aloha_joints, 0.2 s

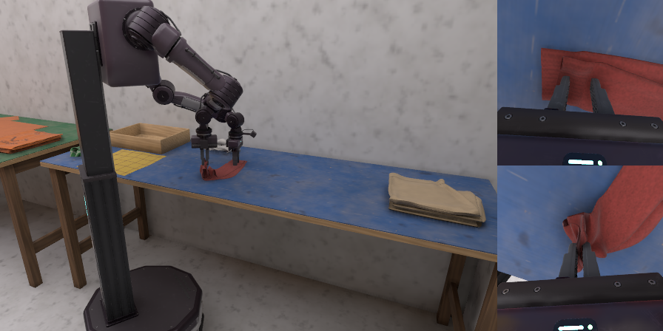R joints 49 15 -91 86 -73 -38 90, 327 1 69, 0 0 -100, 92 -40 0, 7. L joints 29 0 -28 46 -38 -68 18, 521 69 16, 1 0 -100, -68 -73 -1, 30. Torso joints 908. Base. Camera -232 -1310 576, 48 81 -35, 86 -51 0
[0.514, 0.007, -0.494, 0.803, -0.659, -1.180, 0.311, 0.27, 0.851, 0.259, -1.597, 1.505, -1.272, -0.670, 1.562, 0.07, 0.908, 0.000, 0.000, 0.000]

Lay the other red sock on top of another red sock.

[0.514, 0.006, -0.496, 0.795, -0.655, -1.176, 0.310, 0.27, 0.848, 0.253, -1.595, 1.518, -1.287, -0.676, 1.585, 0.07, 0.907, 0.000, 0.000, 0.000]
